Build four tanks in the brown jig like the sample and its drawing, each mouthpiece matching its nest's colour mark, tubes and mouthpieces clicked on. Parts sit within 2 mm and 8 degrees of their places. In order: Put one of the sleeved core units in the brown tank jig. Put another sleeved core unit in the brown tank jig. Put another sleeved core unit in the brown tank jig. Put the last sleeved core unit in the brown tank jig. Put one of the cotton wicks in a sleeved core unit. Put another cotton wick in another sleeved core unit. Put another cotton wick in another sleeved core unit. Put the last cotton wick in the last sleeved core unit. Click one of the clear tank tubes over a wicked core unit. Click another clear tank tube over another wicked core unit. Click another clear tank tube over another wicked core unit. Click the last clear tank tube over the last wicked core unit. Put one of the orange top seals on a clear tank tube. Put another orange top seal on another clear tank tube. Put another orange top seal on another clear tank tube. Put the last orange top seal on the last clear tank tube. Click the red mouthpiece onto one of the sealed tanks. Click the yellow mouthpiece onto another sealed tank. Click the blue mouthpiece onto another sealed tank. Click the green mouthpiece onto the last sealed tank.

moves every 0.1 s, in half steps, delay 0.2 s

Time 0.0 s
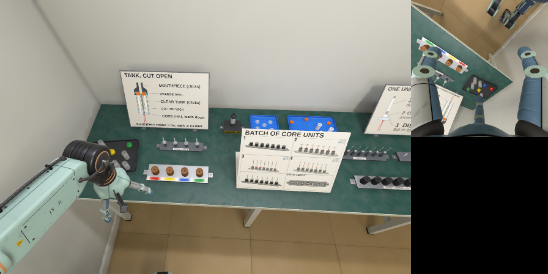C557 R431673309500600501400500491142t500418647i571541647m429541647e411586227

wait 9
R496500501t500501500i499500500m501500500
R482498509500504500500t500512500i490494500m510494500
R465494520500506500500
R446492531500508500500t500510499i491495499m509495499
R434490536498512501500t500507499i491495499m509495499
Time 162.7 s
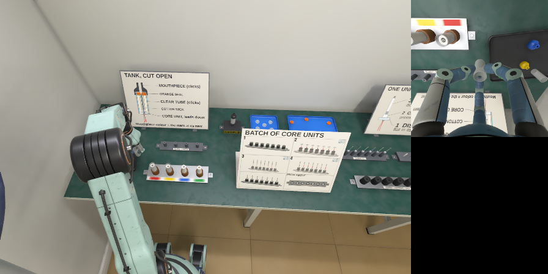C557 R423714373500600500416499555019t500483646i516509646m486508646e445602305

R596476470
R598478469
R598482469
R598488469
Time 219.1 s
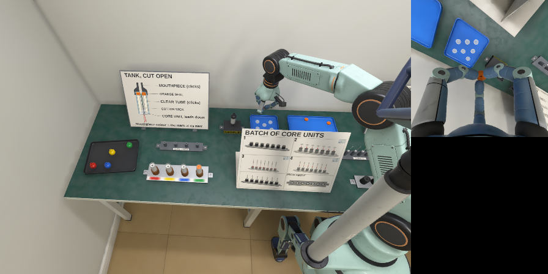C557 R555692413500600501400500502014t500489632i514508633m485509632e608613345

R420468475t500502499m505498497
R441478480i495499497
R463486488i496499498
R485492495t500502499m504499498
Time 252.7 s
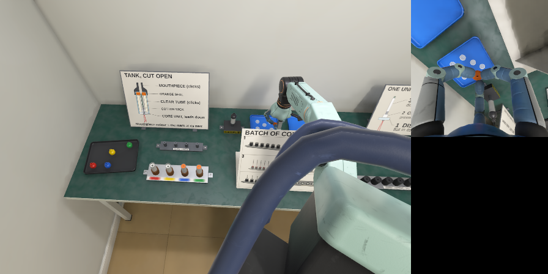C557 R577718407500600500409500457014t500483633i509505632m485509633e577628325

hold
hold
hold
R496480500
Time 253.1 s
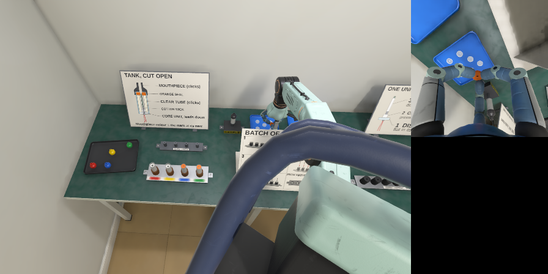C557 R575718407500600500409500457014t500483633i509505632m485509633e576628325

R487456501
R465440498
R442436499
R421444496
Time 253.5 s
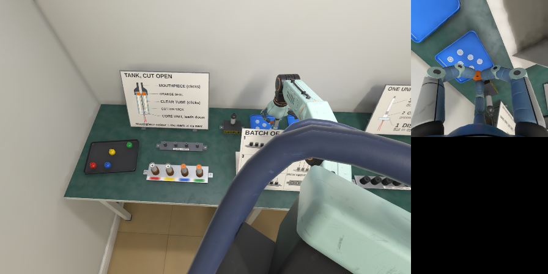C557 R573711407500600500409500458014t500483633i509506632m485509633e574626323

R410458494
R403470492
R400478489
R400486484
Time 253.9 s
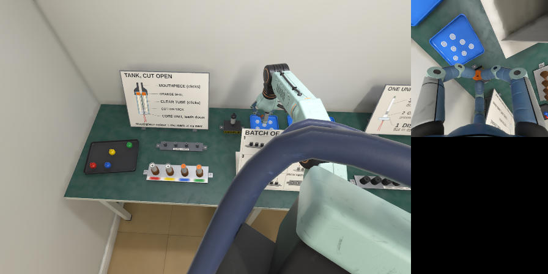C557 R555700406500600500410500457014t500483633i510506633m485509633e566624321

R400490480
R399496476
R400500474
R401502471
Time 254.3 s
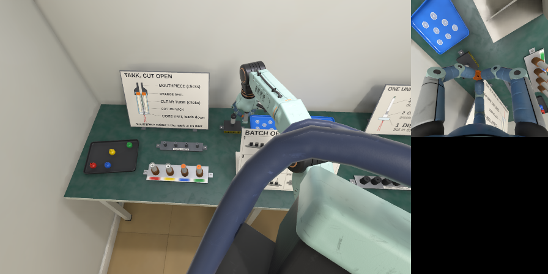C557 R533697402500600500410500457014t500483633i510506633m485509633e556624319

R403504469i499499499m505496497
R404508466
R407510463
R407512458
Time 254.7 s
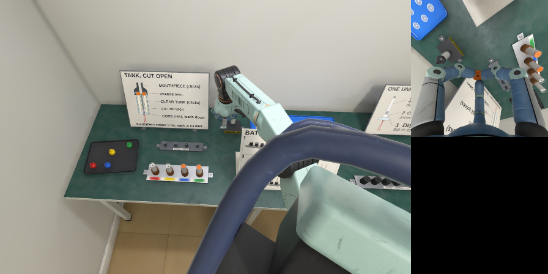C557 R511698396500600500409500458014t500483633i510506633m486508632e546626317

R408514456
R409518453
R411520450
R414524447
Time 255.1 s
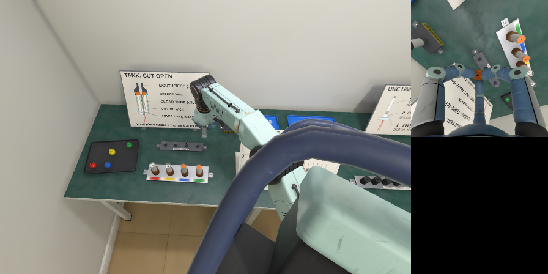C557 R491701386500600500409500457014t500483633i510506633m486508632e537628314

R417524446
R419528445500500500500
R421532444
R425540443
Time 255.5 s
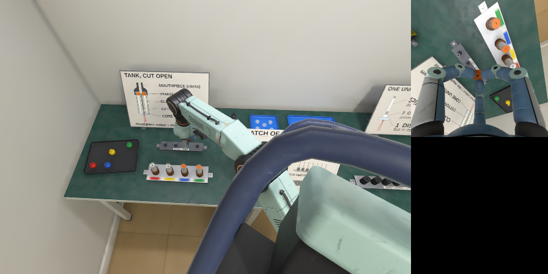C557 R472706374500600500409500457014t500483633i510506633m486508632e527630310

R434544444
R450546457
R466544472
R484534487
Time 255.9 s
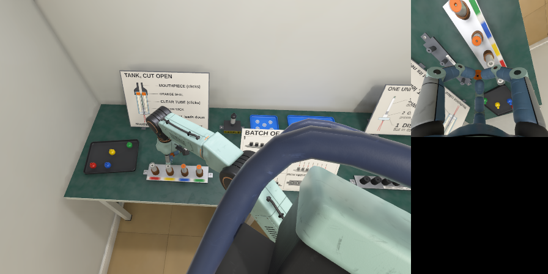C557 R456715362500600500410500457014t500483633i510506633m486508632e519635306

R496522495m504498497
R500512500
R500506500
hold
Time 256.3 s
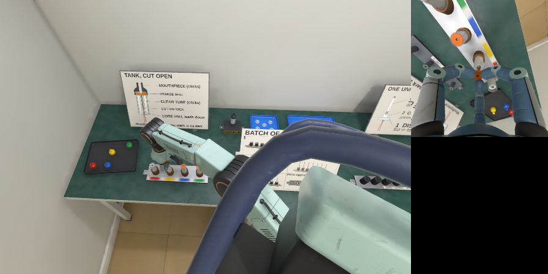C557 R453722359500600500409500457014t500483633i510506633m486508632e517637306

Ri497498499
hold
hold
hold
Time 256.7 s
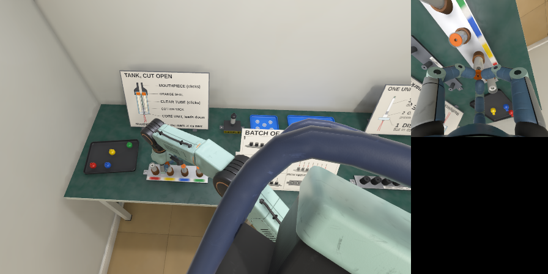C557 R453722359500600500409500457014t500483633i511506633m486508632e517637306

R500506500
R500510500
R500512500i497498497m503498498
R500510500
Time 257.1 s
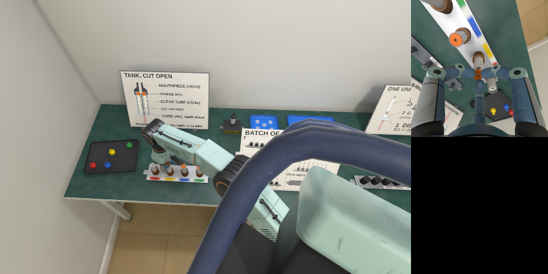C557 R453723359500600500409500457014t500483633i511506634m487508632e517637306

R500508500
R500508500
R500508500
R500506500
